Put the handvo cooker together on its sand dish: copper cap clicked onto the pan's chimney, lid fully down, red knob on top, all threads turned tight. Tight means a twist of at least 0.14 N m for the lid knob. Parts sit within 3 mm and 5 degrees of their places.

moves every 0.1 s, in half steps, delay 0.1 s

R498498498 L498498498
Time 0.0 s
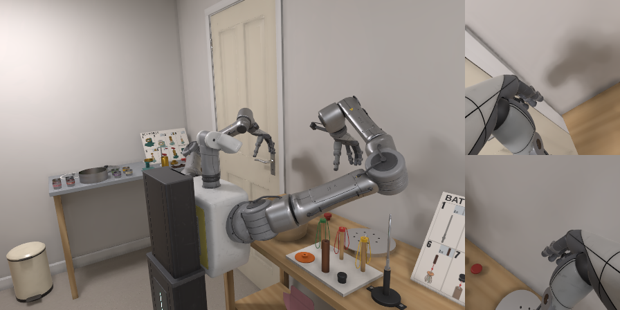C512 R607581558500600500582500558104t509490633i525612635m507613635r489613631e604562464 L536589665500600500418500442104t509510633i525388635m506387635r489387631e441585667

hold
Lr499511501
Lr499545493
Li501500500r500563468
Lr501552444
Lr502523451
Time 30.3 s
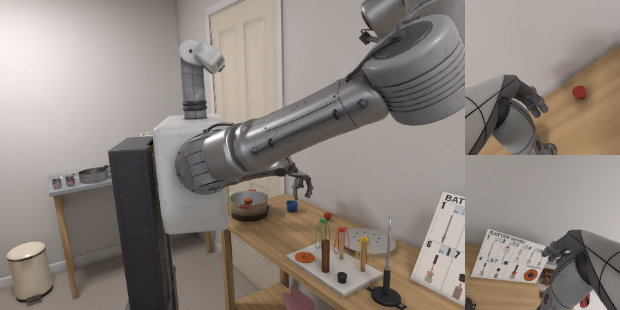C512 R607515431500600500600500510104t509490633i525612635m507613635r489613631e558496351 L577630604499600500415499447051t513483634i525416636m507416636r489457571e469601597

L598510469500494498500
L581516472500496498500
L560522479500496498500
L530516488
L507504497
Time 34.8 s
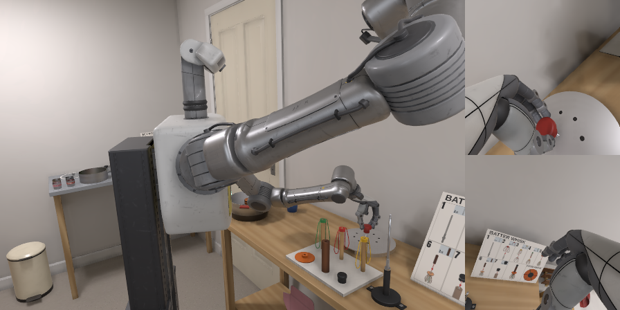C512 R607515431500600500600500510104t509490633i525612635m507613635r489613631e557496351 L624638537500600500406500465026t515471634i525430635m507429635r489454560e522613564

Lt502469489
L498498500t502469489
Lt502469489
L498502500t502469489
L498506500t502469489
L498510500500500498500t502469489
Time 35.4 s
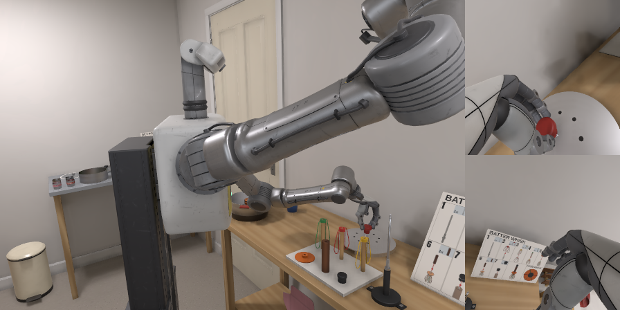C512 R607515431500600500600500510104t509490633i525612635m507613635r489613631e557496351 L624639537500600500406500465026t515471634i525430635m507429635r489454560e522613563

L498510500t502469489
L496512501t502469489
L496514501t502469489
L498512500t502469489
Lt502469489
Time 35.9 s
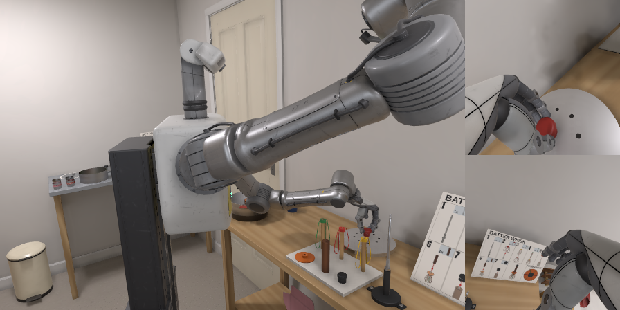C512 R607515431500600500600500510104t509490633i525612635m507613635r489613631e557496351 L624642537500600500406500465026t515471634i525430635m507429635r489454560e520614563

Lt502469489
Lt501469489
Lt501469489
L498504500500520500500t501469489
L498504500500556500500t501469489
L498504500500580500500t501469489
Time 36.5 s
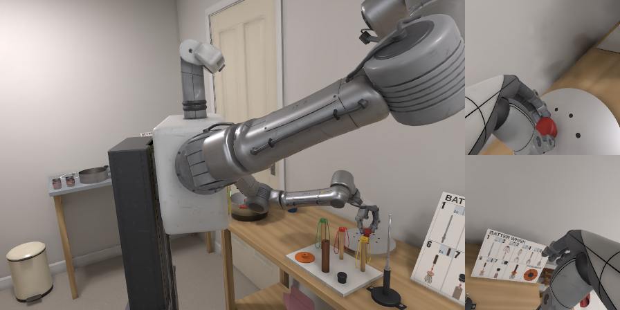C512 R607515431500600500600500510104t509490633i525612635m507613635r489613631e558496351 L624642537501600500404501471026t515472634i525430635m507429635r489454560e520614564

L498504502500588500500t501469489
L498504502500588500500t501469489
L498506500498588500500t501469489
L498506500498590502500t501469489
L498506502500590502500t501468489
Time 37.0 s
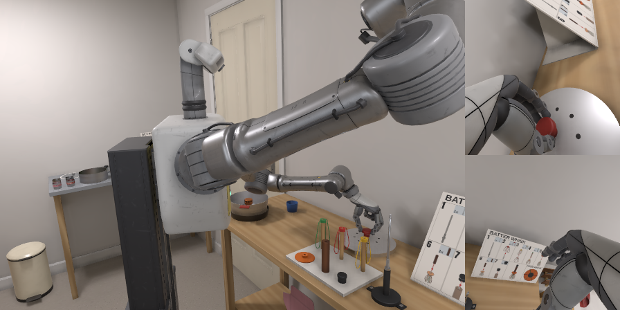C512 R606515431500600500600500510104t509490633i525612635m507613635r489613631e558496351 L624642537501600501412500548026t515472634i525431635m507429635r489454560e521599583

L498506502500588500500t501468489
L498506502498588500500t501468489
L498504500498570502500t501468489
L498504500498534502500t501469489i498516495
Lt501468489
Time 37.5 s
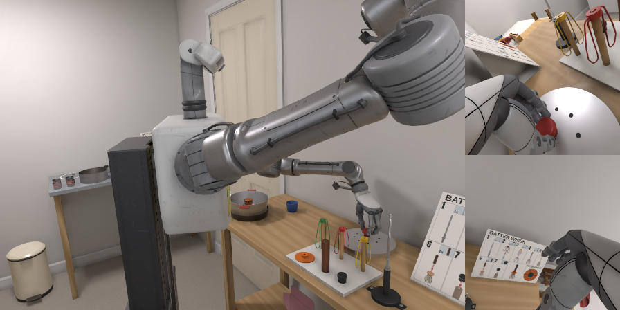C512 R607515431500600500600500510104t509490633i525612635m507613635r489613631e558496351 L623642537501600500471500596026t515472634i525431635m507429635r489454560e535584584

L496504499500502500500t501469489
Lt501469489
L493490505500496500500t500473491i498513496m499512496
L483464518500490500500t499476492i498511496m499510496
L470442536500482500500t499479494i498511497
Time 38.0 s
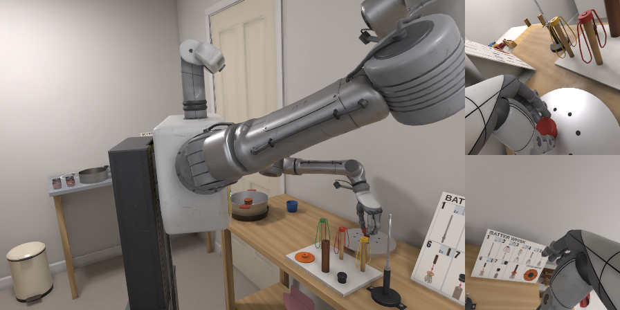C512 R607515431500600500600500510104t509490633i525612635m507613635r489613631e557496351 L623642537500600499474501597026t515472634i526431635m507429635r489454560e535583584

L453434553500478500500t498481495i499510497m500509497
L441436568500476500500t498482495i499509497m500508497
L438444575498474500500t498482495
L437454577498474500500t498482495i498508498
L437460579500476502500t498481495i498509498m500509497
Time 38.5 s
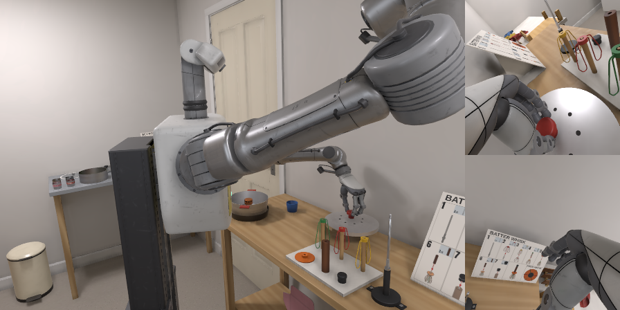C512 R606514431500600500600500510104t509490633i525612635m507613635r489613631e557496351 L611626553501600500454501589026t515472634i526430635m506429635r489454560e517576601

L435462579500476502500t499479494i498510497m500510496
L435464579500476500500t498479494i499511497
L433464579500476500500t498479494
L433466579500476502500t498480494m500509497
L441470570500480502500t498480494i498510497
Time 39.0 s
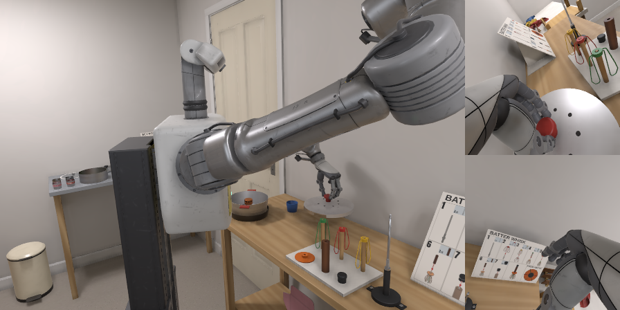C512 R607515431500600500600500510104t509490633i525612635m507613635r489613631e557496351 L594617575501600499435501576026t515472634i526431636m507429635r489454560e493564614

L453474557500484500500t498480494i498509497
L468482536500488500500t498480494
L486490514t498480494
L496496501t498480494i498510497
Lt498479494
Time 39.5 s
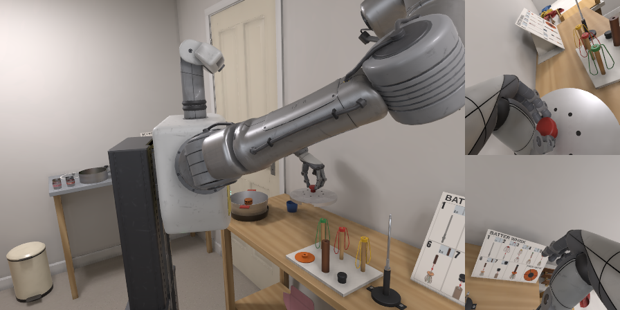C512 R606515431500600500600500510104t509490633i525612635m507613635r489613631e558496351 L583612588502600499425502566026t515472634i526430635m507429636r489454560e479552618

Lt498479494m499510496
Lt498479494
Lt498479494m500510496
L494496497t498479494i498511497
Lt498479494
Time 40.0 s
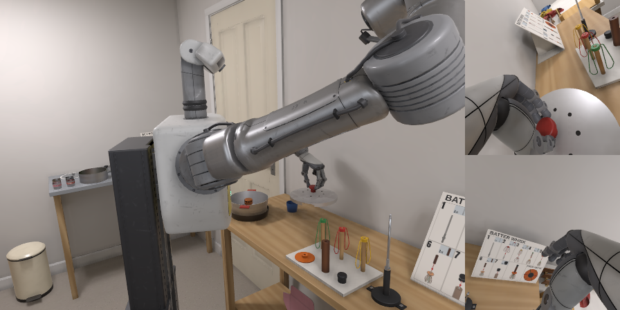C512 R607515431500600500600500510104t509490633i525612635m507613635r489613631e558496351 L583612589501600499425502566026t515472634i526430635m507429635r489454560e479552618

Lt498479494
Lt498479494
Lt498479494
Lt498479494 B499501501
Lt498479494 B492504509
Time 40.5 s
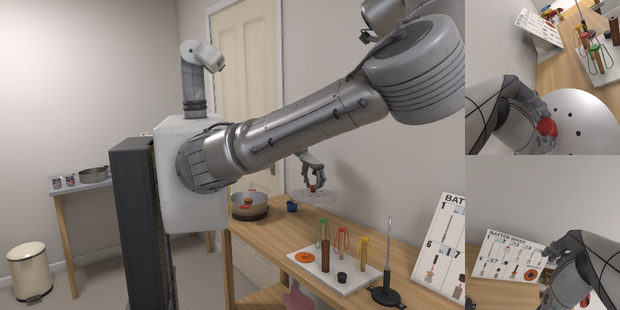C512 R607515431500600500600500510104t509490633i525612635m507613635r489613631e558496351 L583612588501600499425501566026t515472634i526430636m507429635r489454560e478552618

Lt498479494i498510497 B479509525
Lt498480494 B465514541
Lt498480494 B455518552
Lt498479494 B450520556
Lt498479494 B451519555
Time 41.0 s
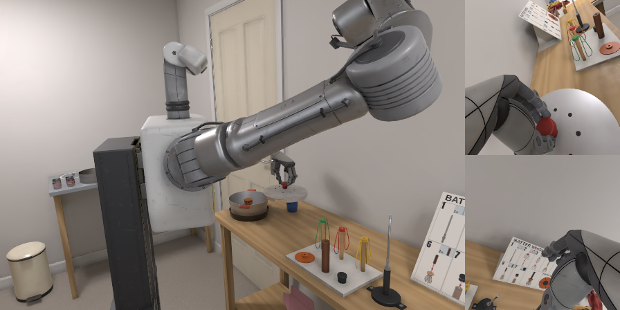C512 R592515456500600500597500523104t509490633i525612635m507613635r489613631e555495366 L547612608501600499417501556026t515472634i525430636m507429635r489454560e445551624

Lt498479494 B459516548
Lt498479494 B471512534
L514496490502500502500t498479494 B485506518
Lt498479494
L507498497t498479494
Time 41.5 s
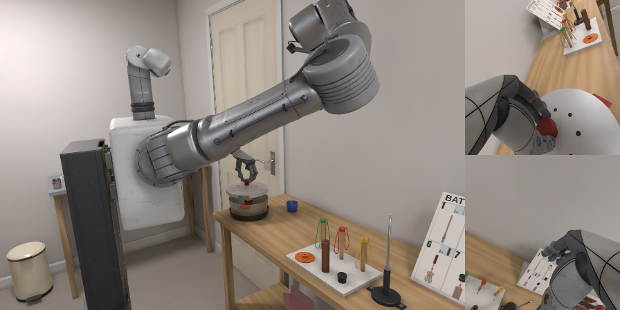C512 R574514478500600500594500535104t509490633i525612635m507613635r489613631e548496387 L510611623502600499410502544026t515472634i525430636m507429635r489454560e403553625

Lt498479494
Lt498479494
Lt498479494
Lt498479494
Lt498479494
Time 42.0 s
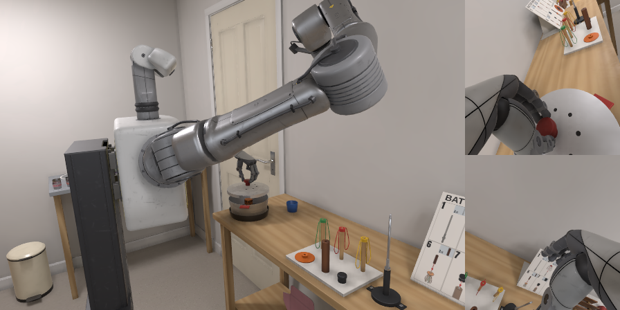C512 R574514478500600500594500535104t509490633i525612635m507613635r489613631e549496387 L510612623501600500410501544026t515472634i525430636m507429635r489454560e402552624

Lt498479494
Lt498479494
Lt498479494
Lt498479494
Lt498479494
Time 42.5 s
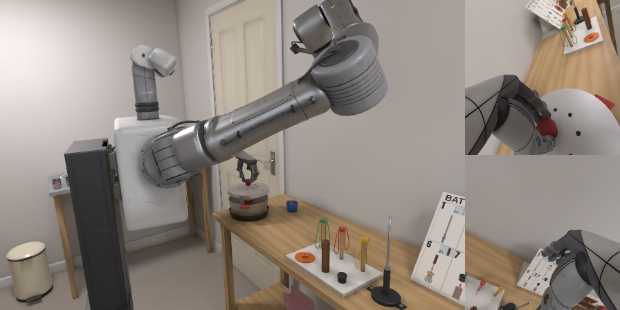C512 R575515477500600500594500535104t509490633i525612635m507613635r489613631e549496387 L511612623501600500410501544026t515472634i525430636m507429635r489454560e403552625

Lt497479494
Lt497479494
L501508496t497479494
L501526496t497479494
L499524496t497479494
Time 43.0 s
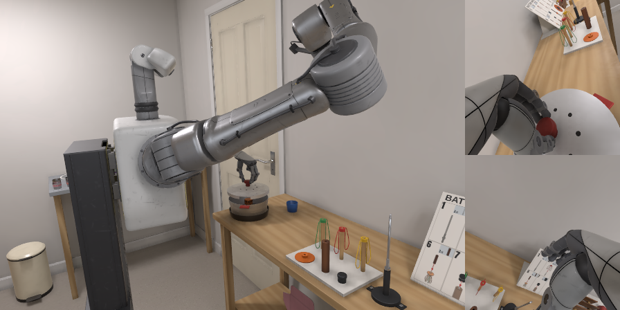C512 R575515477500600500594500535104t509490633i525612635m507613635r489613631e549496387 L511614623501600500410501544026t515472634i525430636m507429635r489454560e403553624

L498508498t497479494
Lt497479494
Lt497479494
Lt497480494
Lt497480494
Lt497479494
Lt497479494
Lt497479494
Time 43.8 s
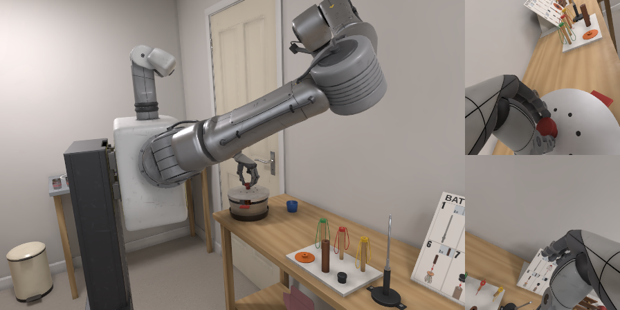C512 R575515478500600500594500535104t509490633i525612635m507613635r489613631e549496387 L511616623501600500410501544026t515472634i525430636m507429635r489454560e403555624

Lt497479494
Lt497479494
Lt497479494
L499498496500498500500t497479494
L499504496498498500500t497479494
L498508498t497480494
L498510498t497480494
L498510498t497479494
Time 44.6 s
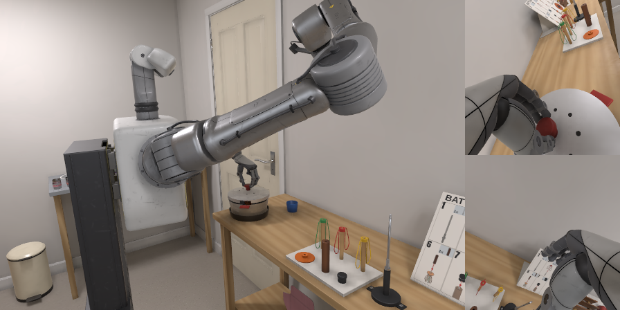C512 R575515478500600500594500535104t509490633i525612635m507613635r489613631e549496387 L511618623501600499410502544026t515472634i525430636m507429635r489454560e403556624

L496510497t497479494
L497512495t497479494
L499516496t497479494
L498516498t497479494
Lt497479494
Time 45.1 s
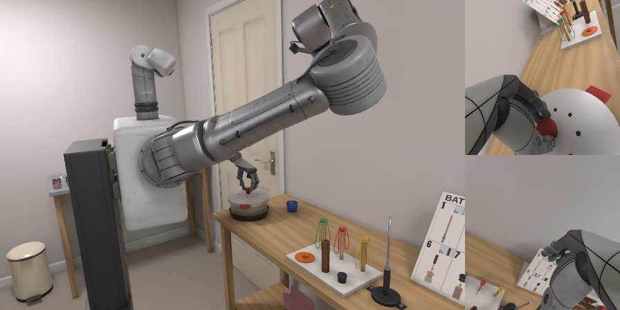C512 R575515477500600500594500535104t509490633i525612635m507613635r489613631e549496387 L511623622501600498410502544026t515472634i525430636m507429635r489454560e403559623

L498500498t497479494
Lt497479494
Lt497479494
L498500500500510500500t497479494
L498500500502546500500t497479494
L498500500502578500500t497479494i499511497
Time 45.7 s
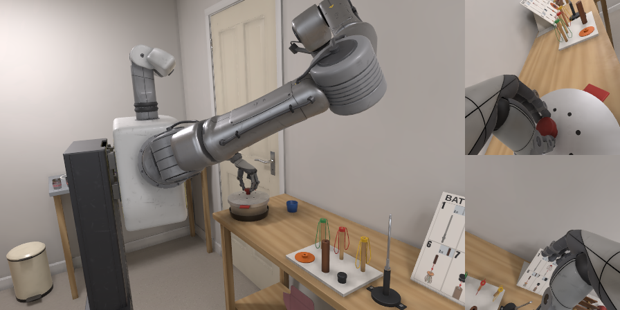C512 R575515477500600500594500535104t509490633i525612635m507613635r489613631e549496387 L511623623501600499414501550026t515472634i525430636m507429635r489454560e404560623

L500500498500590502500t497479494
L500500498498594502500t497479494
L498500498498594502500t497479494i498510497
L498500498500594502500t497479494
L498500498502594502500t497480494e601506491
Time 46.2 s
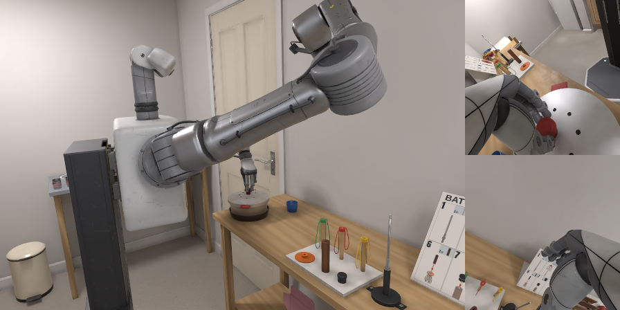C512 R575515478500600500594500535104t509490633i525612635m507613635r489613631e549496387 L511623623500600498480502598026t515472634i526431636m507429635r489454560e424566624

L498500498502582502500t497480494e584486495
L498498498500548502500t497479494
Lt497478494
Lt497478494
Lt497478494
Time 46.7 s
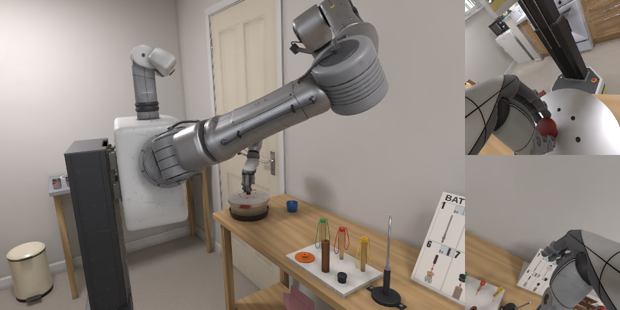C512 R575515477500600500594500535104t509490633i525612635m507613635r489613631e549496387 L511623623499600498527502596026t515472634i526431636m507429635r489454560e440565623

L496500497t498486496i499507498m500506498
L498498498t499497499i500502499m500502499
L498496498500498500500t500501500i500499500m500499500
hold
Li500499500m500499500
Lt500501500i500499500m500499500
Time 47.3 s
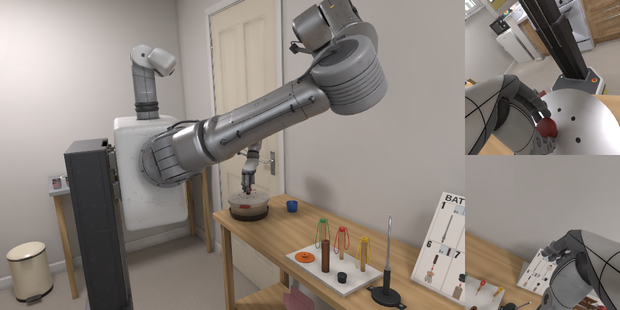C512 R575515477500600500594500535104t509490633i525612635m507613635r489613631e549496387 L511623623499600499526502597030t515474634i526429636m507427636r489454560e439565623

L498498498504486499500t499503500i500496500m500496500
L499498496512448498500t499507500i500491500m500492500r500502504
L499498492520414499500t499505500i499492500m500494500r500501506e423480512
L499498492522402501500t500502500r500501506e419470512
L501496494520398503500t500499500r500501506
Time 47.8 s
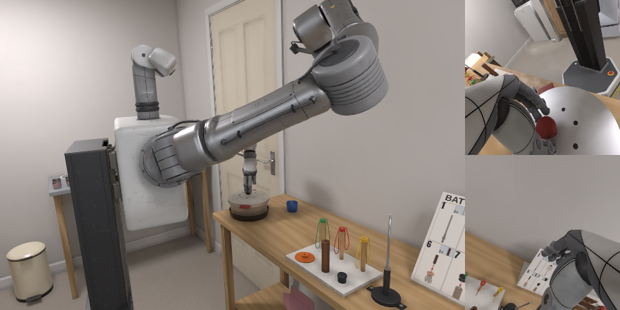C512 R575515478500600500594500535104t509490633i525612635m507613635r489613631e549496387 L511623623497600507491493599043t514480634i526421636m507420636r489455564e430562625

L503496494517398505500r500501505
L505498497513398506500r500501504
L506500499507398505500
L504498501504398503500
L500498500502398500500
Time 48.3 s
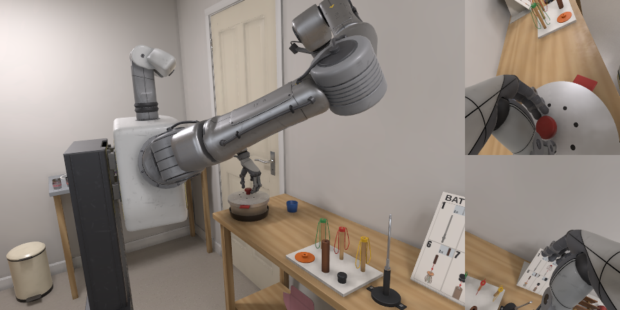C512 R575515477500600500594500535104t509490633i525612635m507613635r489613631e549496387 L511623623479597511415477548043t514479634i525419636m507420636r489456571e415556626

L498498500500398498500e481524493
L498498502502398498500
L497498504502398498500
L499498504502398498500
L498500502502398500500
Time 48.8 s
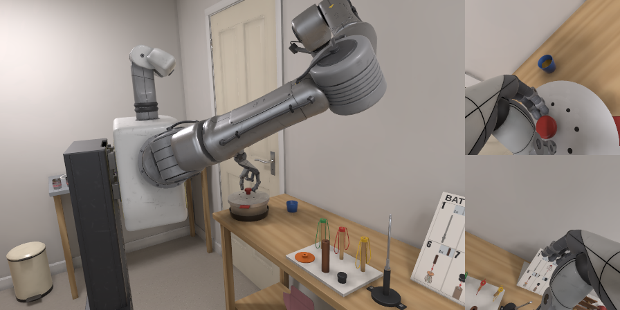C512 R575515477500600500594500535104t509490633i525612635m507613635r489613631e549496387 L511623623479597490412476458043t514479634i525419636m507420636r489457571e411561624

L496498501502398500500
L494498501502398500500
L494498499502396500500
L494498497502410500500e552536488
L496498497502450502500
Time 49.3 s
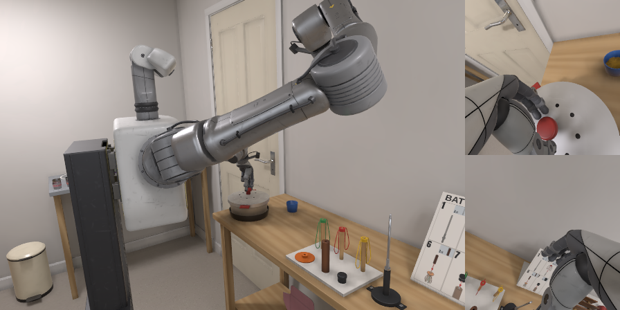C512 R575515477500600500594500535104t509490633i525612635m507613635r489613631e549496387 L511623624497597477485476404043t514479634i525419636m507420636r489457571e419574621

L496498497502484502500
hold
L498498498
Lt500498500i500503500m499503500
L500500498500498500500t501495500i500506500m499506500e507490505
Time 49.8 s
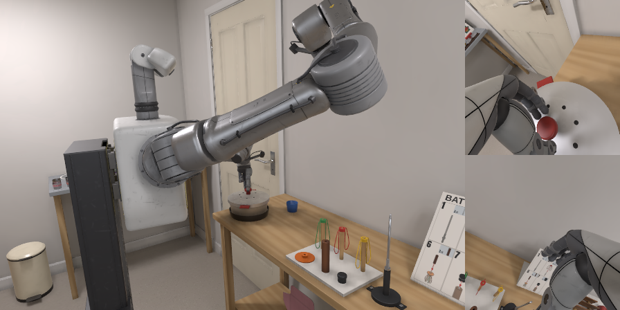C512 R575515477500600500594500535104t509490633i525612635m507613635r489613631e549496387 L511623624502597477507477403043t514479634i525419636m507420636r489457571e423576620

Le507488505
L498498498500498500500t501496500i500506500m500506500
Lt501496500
Lt500499500i500503500m500501500
L500498498500514500500t500492498i500504499m500505498r500500499e499480508
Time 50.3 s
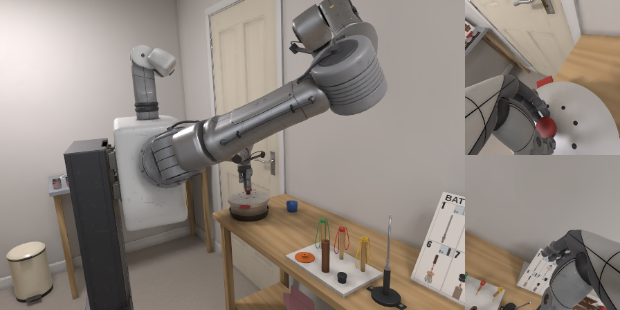C512 R575515477500600500594500535104t509490633i525612635m507613635r489613631e549496387 L511624624502597477508477403031t514474634i525427636m507426636r489457571e423574621

L503500496500554500500t502481495i499509497m500510496r500500497
L503500496500590500500t502475492i499511496m500512495
L503500496500606500500t502478494i499510497m500510496r500500497
L501500494498608500500t502478494i498511497m499511496r500500497
L501500494498608500500t502479494r500500497
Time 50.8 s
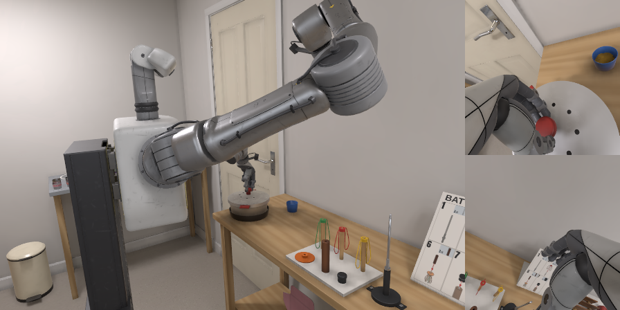C512 R575515477500600500594500535104t509490633i525612635m507613635r489613631e549496387 L512624623488597480454477414028t515472634i526429635m507428635r489457568e416565624

L501500494498608498500t502480495i498510498r500499497
L501498494498608498500t502480495m500510497r500499497
L499498494498608498500t501480495i499509498m500509497r500499497
L499500494500606500500t501481495r500499497
L497500495500606500500t501483496i499508498m500508498
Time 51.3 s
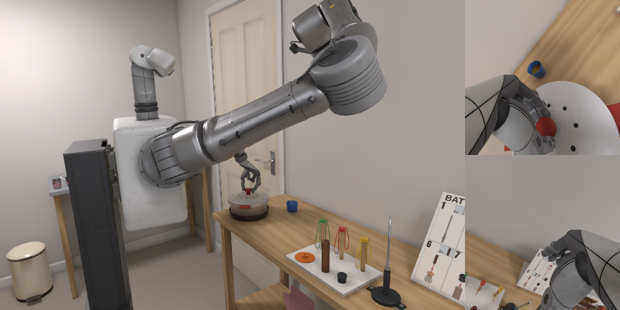C512 R575515477500600500594500535104t509490633i525612635m507613635r489613631e549496387 L512624623476597499403476495028t515473634i525429635m506428635r489455563e412553626

L497498495498608500500t501484496i499507498m500507498r500499498
L497500493498608500500t501485496r500499499
L495500493498608500500t501485497r500499499
L495498495500608502500t501485497i499506499m500506498
L495498495500610502500t501484496
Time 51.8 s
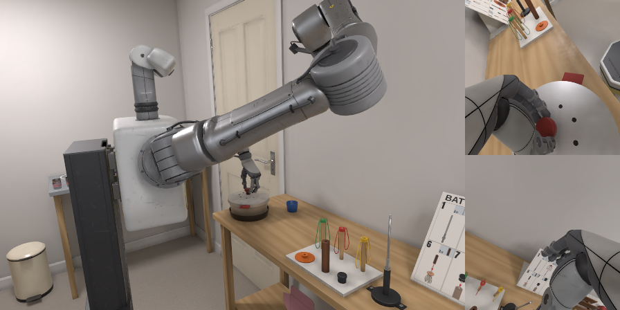C512 R575515477500600500594500535104t509490633i525612635m507613635r489613631e549496387 L511624623487597520443477579029t515473634i525429635m506428635r489454560e421553627

L494498497500610502500t501484496
L494500497500608502500t500485496e559510495
L494498497500608502500t500486497
L494498497500608502500t500487497
L494498499502608502500t500487497
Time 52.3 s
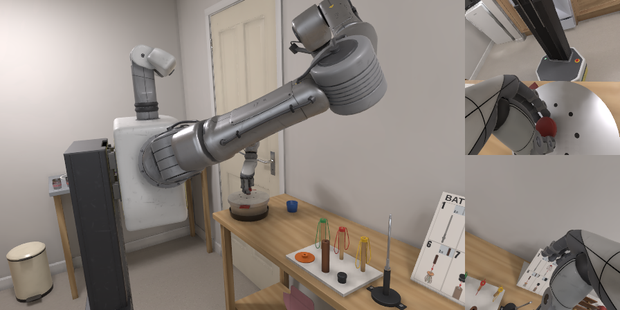C512 R575515478500600500594500535104t509490633i525612635m507613635r489613631e549496387 L511624623510597521539476589029t515473634i525429636m506428635r489454560e434556626

L496498499502610502500t500487497m501506498e533490497
L498498502502608500500t500487497i500506498e528476500
L498498502502608500500t500487497e518468503
L498498502502596502500t500487497e514472502
L498498500500554502500t500486496
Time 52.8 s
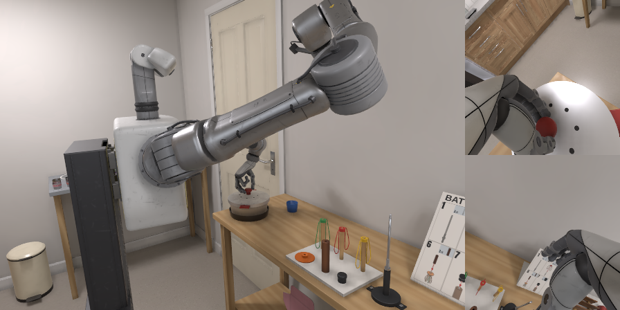C512 R575515477500600500594500535104t509490633i525612635m507613635r489613631e549496387 L511624623524597503596476513029t515473634i526429635m507428635r489454560e440551626

Lt500485496
Lt500485496m499507498
Lt501483496i498507498
Lt501483496
Lt501483496m500508498
Lt501483496
L496500499t501483496i499508498
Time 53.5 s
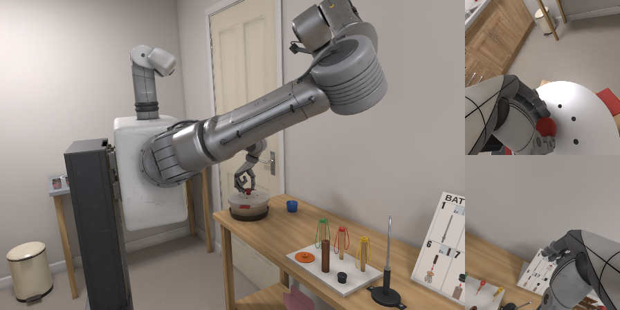C512 R575515477500600500594500535104t509490633i525612635m507613635r489613631e549496387 L511624623523597497597477490029t515473634i525429635m507428636r489454560e440549626

Lt501483496
Lt501483496i499507498m500507497
Lt501484496
Lt500486497i499506499m500506498
L498498498t500493499i500502500m500503500
L498496498500498500500t500501500i500499500m500500501
L498496498m500499500
L498496498500498498500
L499496496502468498500t500500499i500499500m500499500
L499498494502428500500t500501500i500498500m500498500
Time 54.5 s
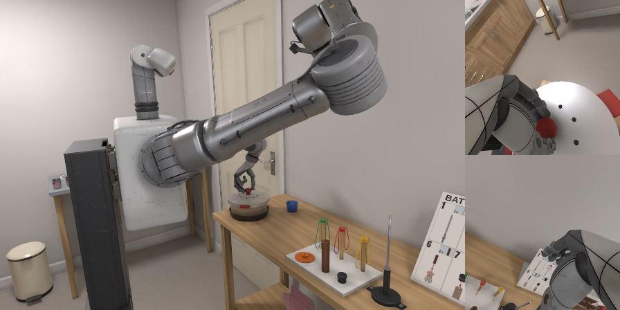C512 R575515477500600500594500535104t509490633i525612635m507613635r489613631e549496387 L510624623523597498597477492032t514476634i526428635m507427636r489454560e440549626

L501498492500406500500t499505500i500493500m500493500r500501502
L501498494498398500500r500501505e500502500
L501496494500398500500t500503500i500495500r500503507
L503496494500398498500t500499500r500502507
L503498494500398498500r500501506
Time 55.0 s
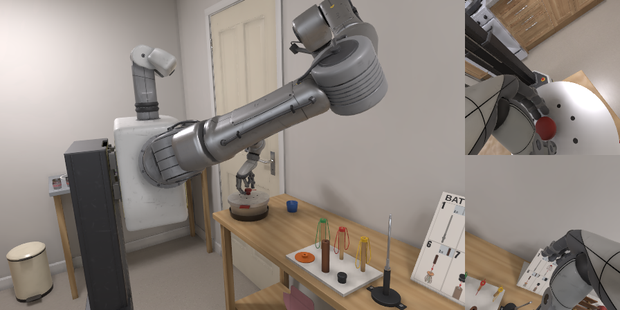C512 R575515477500600500594500535104t509490633i525612635m507613635r489613631e549496387 L511624623516597517571477567044t514480634i526421635m507420636r489455565e439550626

L503496496500400498500e473492504
L502496498498400498500
L502498498498398498500
L502498498500398498500r500500501
L504496501500398498500e461478502
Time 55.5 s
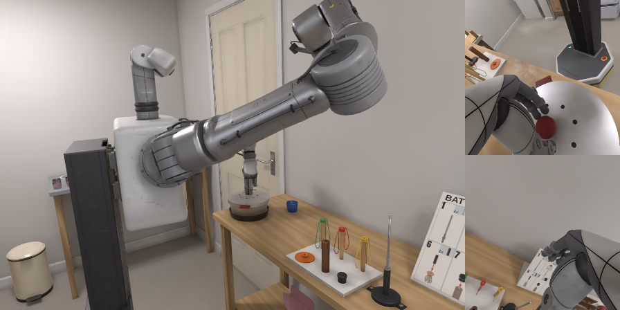C512 R575515477500600500594500535104t509490633i525612635m507613635r489613631e549496387 L511624622495597523485476596043t514478634i526420635m507420636r489456571e429547628

L504496501500400498500
L502498502503398496500
L500500502503398496500
L500498502500400498500
L500496502500400498500
